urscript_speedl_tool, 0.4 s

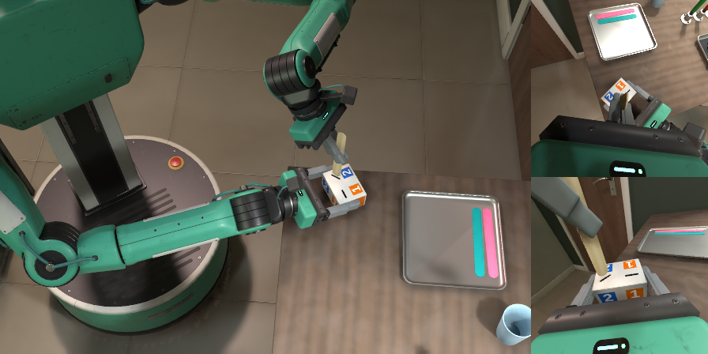R 120 1199 672, 89 25 38, 40 1 -92, 80. L 109 1105 688, 46 83 -30, -54 -1 -84, 1. Camera 1231, -3 86 50, 100 3 0

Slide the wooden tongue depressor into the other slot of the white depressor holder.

speedl(in_tool([0.000, 0.000, 0.000, 0.00, 0.00, 0.00]), a=5) # right
rq_move(93) # right
speedl(in_tool([-0.008, 0.000, 0.013, 0.00, 0.00, 0.00]), a=5) # left
rq_move(255) # left
